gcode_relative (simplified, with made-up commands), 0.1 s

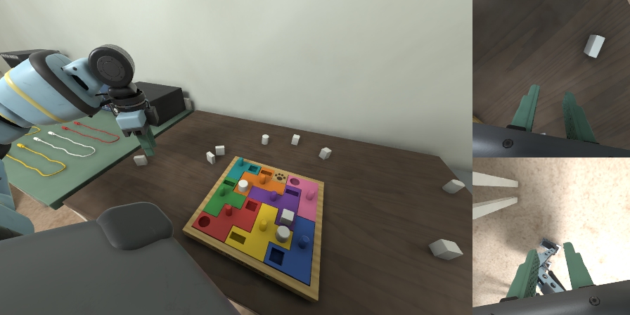R 169 -505 110, 1 1 -100, -79 -62 -1, 33. L 342 480 100, 0 -1 -100, 58 81 0, 31. Base. Head 40 40. Camera 221 55 374, 58 49 -65, 64 -77 0

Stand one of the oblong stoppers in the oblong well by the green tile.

T2 G91 G1 X-5.8 Y19.8 Z-6.1 A-0.2 B0.0 C-1.1 S31.4
